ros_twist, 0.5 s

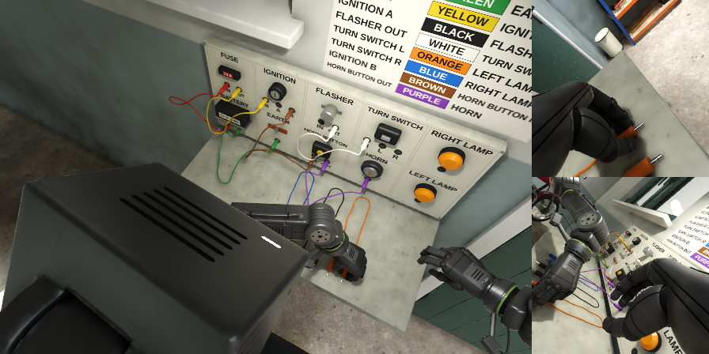R 437 -263 173, 27 43 -86, 25 83 50, 21, tips 13 23 105, 20 56 106, 6 57 105, -8 34 55, -18 33 50. L 401 -126 12, 0 0 -100, -4 100 0, 8, tips 13 -27 104, 20 -47 105, 5 -48 105, -9 -33 55, -18 -33 49. Base. Camera 79 -82 868, 47 26 -84, 48 -88 -1

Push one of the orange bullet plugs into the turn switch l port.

right_twist: {linear: {x: -0.016, y: 0.034, z: 0.005}, angular: {x: 0.00, y: 0.00, z: 0.09}}
right_gripper: {position: 0.021}
right_thumb: {thumb_x: 0.000, thumb_y: 0.000, thumb_z: 0.000}
right_index: {index_x: 0.000, index_y: 0.000, index_z: 0.000}
right_middle: {middle_x: 0.000, middle_y: 0.000, middle_z: 0.000}
right_ring: {ring_x: 0.000, ring_y: 0.000, ring_z: 0.000}
right_little: {little_x: 0.000, little_y: 0.000, little_z: 0.000}
left_twist: {linear: {x: 0.003, y: -0.005, z: 0.083}, angular: {x: -0.04, y: -0.34, z: -0.24}}
left_gripper: {position: 0.000}
left_thumb: {thumb_x: 0.000, thumb_y: -0.005, thumb_z: -0.001}
left_index: {index_x: -0.002, index_y: 0.005, index_z: -0.001}
left_middle: {middle_x: -0.001, middle_y: 0.003, middle_z: -0.002}
left_ring: {ring_x: 0.000, ring_y: 0.000, ring_z: -0.005}
left_little: {little_x: 0.001, little_y: 0.000, little_z: -0.004}
cmd_vel: {linear: {x: 0.000, y: 0.000}, angular: {z: 0.000}}
